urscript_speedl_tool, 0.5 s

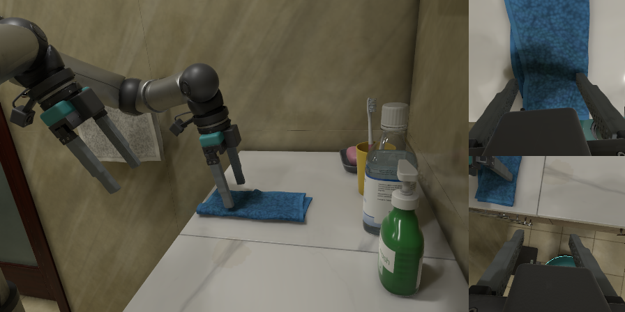R -199 203 501, 43 90 5, -21 15 -97, 62. L -28 314 629, 19 98 2, -27 7 -96, 80. Camera 349, -3 36 93, 100 9 0

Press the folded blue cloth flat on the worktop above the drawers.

speedl(in_tool([0.000, 0.000, 0.000, 0.00, 0.00, 0.00]), a=5) # right
rq_move(57) # right
speedl(in_tool([0.055, -0.053, -0.168, 0.00, 0.00, 0.00]), a=5) # left
rq_move(1) # left
